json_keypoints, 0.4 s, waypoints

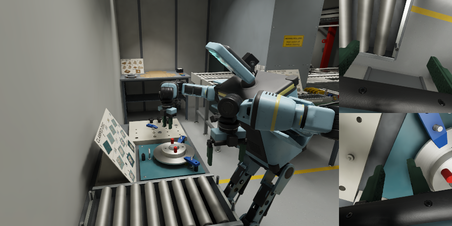R 432 -279 113, 0 0 -100, -39 92 0, 37. L 438 279 199, 0 0 -100, -97 23 0, 110. Base. Camera 886 806 622, -37 -86 -34, -92 40 -1
{"right": {"points": [431.8, -278.2, 232.6, 443.1, -304.7, 112.7, 420.9, -252.4, 112.5]}, "left": {"points": [438.3, 279.0, 318.8, 374.7, 294.5, 199.0, 501.3, 264.5, 198.5]}, "base": [0.0, 0.0, 0.000]}

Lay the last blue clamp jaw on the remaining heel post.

{"right": {"points": [436.2, -373.8, 232.5, 435.7, -402.2, 112.5, 437.0, -345.4, 112.5]}, "left": {"points": [439.2, 278.6, 318.3, 375.1, 293.5, 198.7, 501.6, 263.5, 197.9]}, "base": [0.1, 0.1, 0.000]}
